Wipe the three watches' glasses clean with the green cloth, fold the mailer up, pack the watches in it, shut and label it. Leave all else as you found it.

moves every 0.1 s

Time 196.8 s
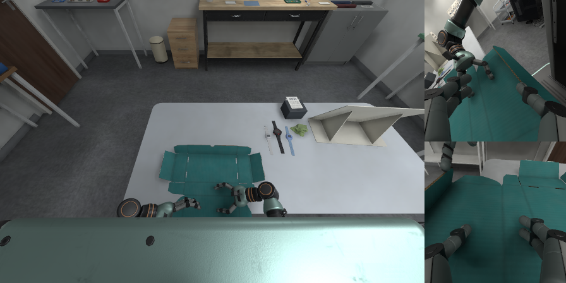C556 R508680286416554502496491599080t500451645i512547647m488548646e556624209 L480661266586550497462561430075t500545646i512453647m488452647e418610192 E500557

L500483502t500502500
Lt500504500
L500499501t500504500
Lt500503500
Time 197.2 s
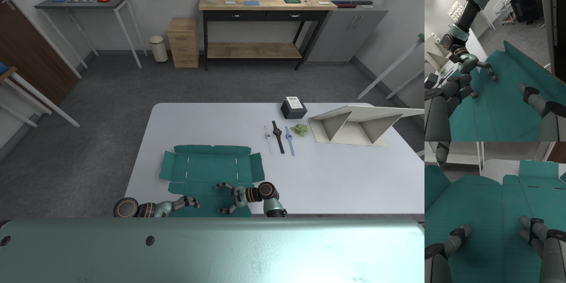C556 R508680286416554502496491599080t500451645i512547647m488548647e556624209 L480657266586550498462561430079t500548646i512453647m488452647e416609192 E500557

hold
hold
Rt500499501 L500501502
L500501503
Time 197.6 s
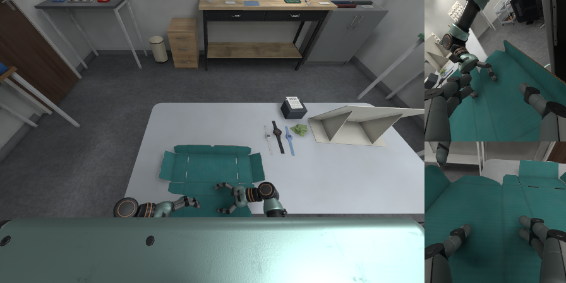C556 R508680286416554502496491599080t500451645i512547647m488548647e556624209 L480657266586550498462561431080t500549646i512453647m488452647e416609192 E500557

hold
hold
hold
R502494503t500507500i500492500m500492500 L487493501501501500500
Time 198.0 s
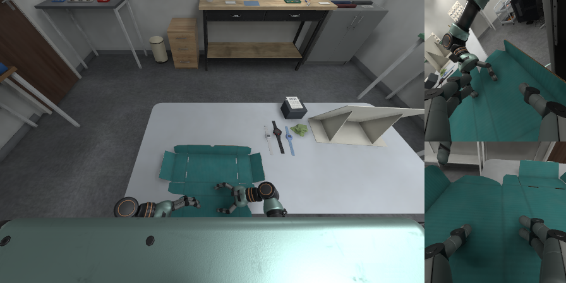C556 R508680285416554502496491600079t500451646i512547647m488548647e556624209 L480657266587550498463561431080t500549646i512453647m488452647e416610192 E500557

R504477507t500512500i500488500m500488500 L473487501503502500500
R507470520503500500500i500488500m500488500 L468487500506504500500
R514482536503499501500t500508500i500489500m500489500 L472495499512507499500
R521495549502498502500i500495500m500495500 L477501499516509499500
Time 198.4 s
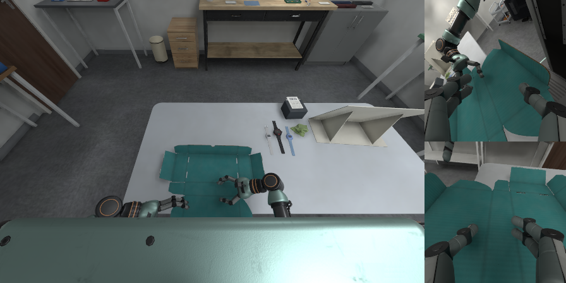C556 R513672295416555503495488599053t500463646i512533647m488534647e560626213 L468653266587550497458569441080t500549646i512453647m488452647e392598198 E500557

R524502554502498503500t500505500i500496500m500495500 L480505499518509499500
R524503554502499503500t500506499i500496499m500495499 L480505499517509500500
R523502553502499502500t500519495i500485497m500485497 L479506498517510500500
R522502553502499501500t500506498i500496499m500496499 L478505497518510500500
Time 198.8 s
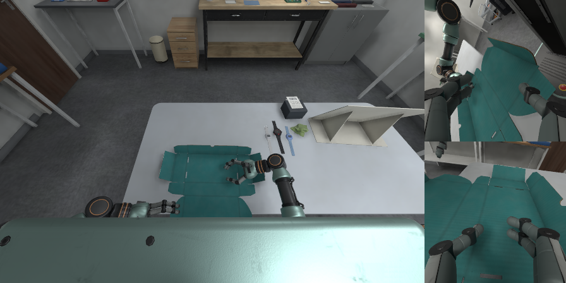C556 R522673317414552502493485599031t500476643i512524645m488524645e569629235 L459655265586550497452581466080t500549646i512453647m488452647e379588204 E500557

R522502552503499502500t500497501i500503501m500503501 L479506498518510499500
R519506544 L480506498517510499500
R514513531m500505501 L483508498518510500500
R508519515501500500500 L486517498515508500500
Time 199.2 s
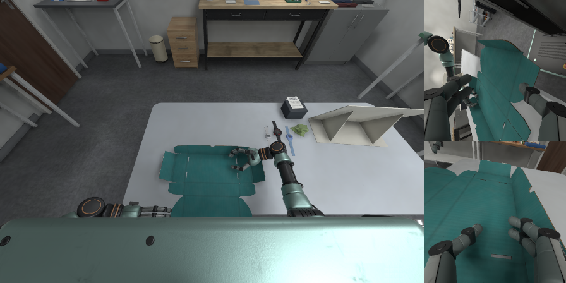C557 R529677333413550502493483598043t500469645i512530647m488530647e573627254 L451659265586550497450586494080t500549646i512453647m488452647e372581209 E500557

R503521505t500499500 L490530497510505500500
R501516500 L498540497505503500500
R500509499 L508547498
L521538500
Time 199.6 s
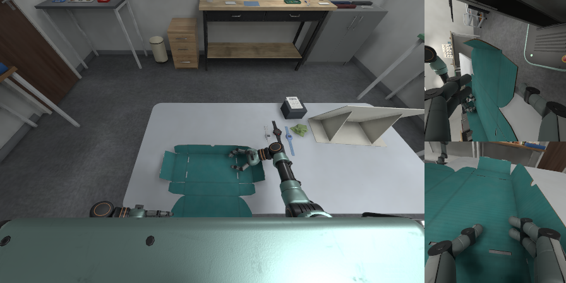C556 R529680335413549502493483598042t500471644i512530647m488530647e573626260 L451675265587549498451587502080t500549646i512453647m488452647e388598203 E500557

Rt500497501 L534521501
L541505501
R501508499t500496502 L545499501
L544497500
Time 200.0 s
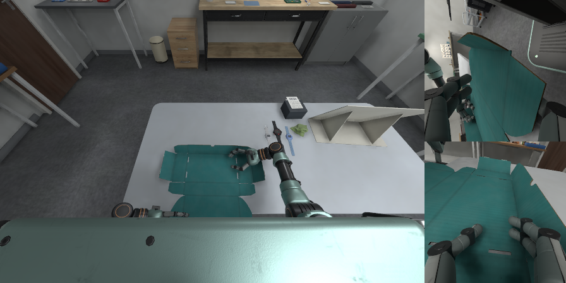C556 R529680335413549502493484598043t500470645i512530647m488530647e573626259 L468678264587550498450587502080t500550645i512453647m488452647e408610198 E500557

Rt500496502 L543497500
Rt500495502 L534489504497498500500
Rt500494502 L519476510491494500500
Rt500492502 L506465515486492500500t500498500
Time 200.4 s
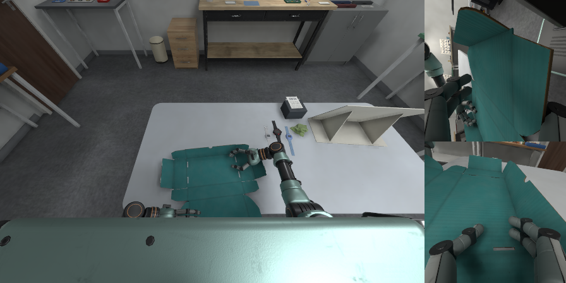C556 R529680335413549502492483598041t500472645i512530647m488531647e573626259 L478672266586550499450586491081t500550645i512453647m488452647e421613194 E500557

L501462518483491500500
Rt500491502 L499464519483491500500
Rt500490503 L499465520483491500500
L499469522484491500500t500497501
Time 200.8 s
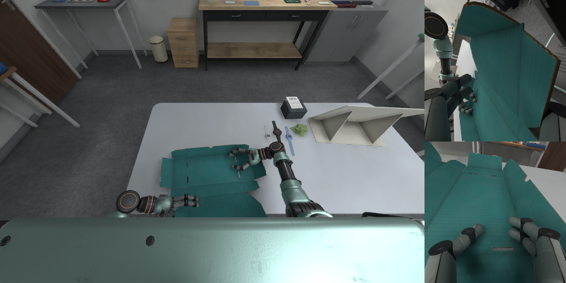C556 R529680335413549501492483598042t500471645i512530647m488531647e573626259 L478659272586550498452581468082t500551645i512453647m488452647e416613197 E500557

Rt500490503 L499471524484491500500
Rt500489502 L499473527483490500500
L499476528483490500500t500495500
Rt500488502 L499478531483490500500t500494500
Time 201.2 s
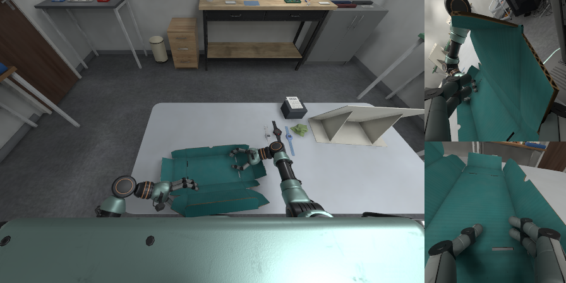C556 R530680335413549501492483598043t500470645i512530647m488531647e573626259 L478649282586550497457571444083t500552646i512453647m488452647e412617206 E500557

L499479532484490500500t500493500
Rt500488502 L498483531484489500500
L497489528485488499500t500494500
Rt500488502 L495496524487486498500
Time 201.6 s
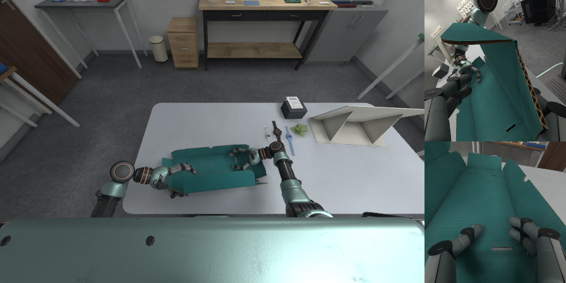C556 R529680335413549501492484598043t500470645i512530647m488531647e573626259 L476642295587549499469555422080t500549645i512453647m488452647e410621217 E500557

Rt500488502 L494500521488485498500t500495500
L493503518489484498500
Rt500487502 L492504518490484498500
L492506517490484498500t500497500
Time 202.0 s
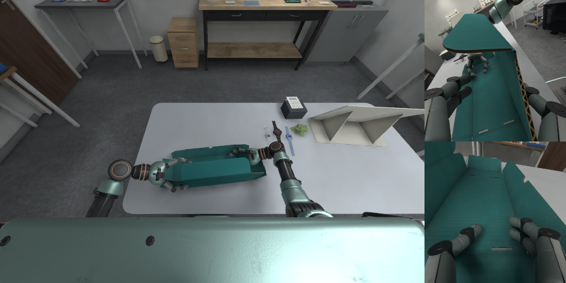C556 R529680335413549502492483598044t500469645i512530647m488531647e573626259 L474643302588547509486544411077t500547645i512453647m488452647e406620219 E500557

L492507516489484499500t500498500
L492507515490484499500t500499500
Rt500487502 L491507514490484500500
L491508512490484501500t500500501
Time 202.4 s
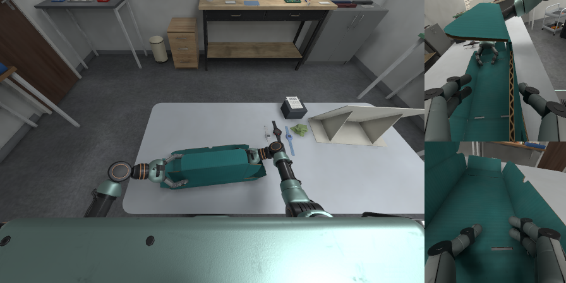C556 R529680335413549502493483598044t500469645i512530647m488531647e573626259 L470646309584549523510528404078t500547645i512453647m488452647e404618218 E500557

L492508512490483501500
L493510513491484502500
L492514516491484503500t500499500
L492519519491484504500
